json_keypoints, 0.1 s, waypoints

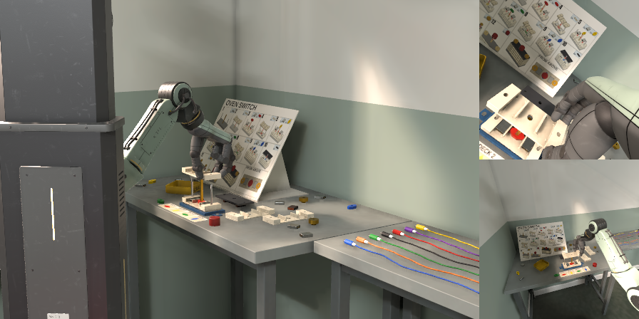R 408 -257 118, 5 2 -100, 65 -76 2, 44, tips 20 22 149, 31 83 150, 8 88 150, -13 52 67. Base. Camera -1642 -491 545, 98 7 -19, 7 -100 0
{"arm": {"points": [401.4, -259.2, 238.1, 387.1, -232.9, 117.5, 428.8, -281.7, 119.0], "thumb": [20.0, 22.3, 148.5], "index": [31.5, 83.5, 149.9], "middle": [7.8, 87.8, 150.1], "ring": [-13.4, 51.9, 67.3]}, "base": [0.0, 0.0, 0.000]}

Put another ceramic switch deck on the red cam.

{"arm": {"points": [400.9, -259.4, 233.5, 391.5, -238.7, 113.1, 423.6, -276.3, 114.3], "thumb": [23.9, 67.0, 133.5], "index": [28.5, 62.5, 143.9], "middle": [6.8, 61.8, 140.1], "ring": [-13.3, 51.2, 66.9]}, "base": [1.2, 0.0, 0.000]}
